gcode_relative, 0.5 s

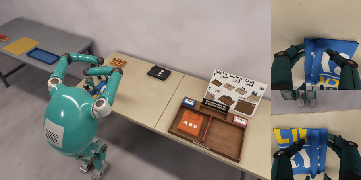R 352 131 844, 0 1 -100, -1 100 1, 57, tips 0 -38 145, 12 36 147, -12 36 147. L 531 127 845, 0 1 -100, 0 -100 -1, 57, tips 0 37 146, 12 -36 147, -12 -36 147. Base. Camera -584 -892 2176, 61 36 -71, 49 -87 -1

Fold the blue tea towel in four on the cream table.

T1 G91 G1 X0.0 Y0.1 Z2.4 A6.4 B-0.2 C-0.1 S58.8
T2 G91 G1 X0.0 Y-0.5 Z2.0 A6.6 B0.0 C0.0 S58.3
